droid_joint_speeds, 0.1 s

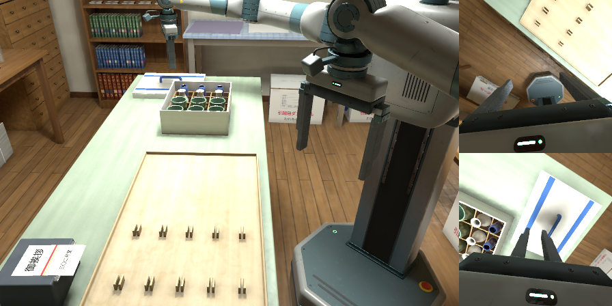R joints 102 104 -92 66 -96 97 -11, 244 -897 130, 0 1 -100, -46 -89 -1, 32. L joints 94 23 -72 104 -81 108 -97, 550 67 257, 0 0 -100, 0 -100 0, 128. Torso joints 654. Base. Camera 1094 366 632, -58 -62 -53, -73 68 0

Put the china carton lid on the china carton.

[-0.06, -0.13, -0.05, -0.58, 0.03, -0.16, 0.22, 0.75, 0.00, 0.00, 0.00, 0.00, 0.00, 0.00, 0.00, 0.00, 0.000, 0.000, 0.000, 0.00]
